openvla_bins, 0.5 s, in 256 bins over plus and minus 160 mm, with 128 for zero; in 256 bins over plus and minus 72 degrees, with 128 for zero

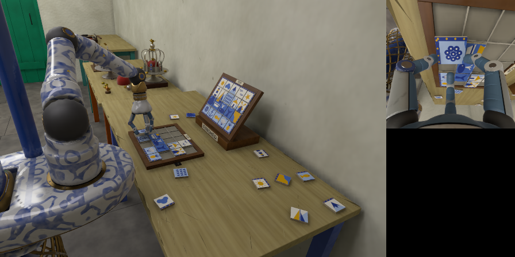R -224 13 1161, 7 96 28, 100 -7 -2, 48, tips 0 -36 147, 31 19 147, -21 11 144. Base. Camera 626, 4 -88 -47

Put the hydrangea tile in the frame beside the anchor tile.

115 124 144 127 134 131 58 128 128 128 129 127 128 128 128 128 128 128 128
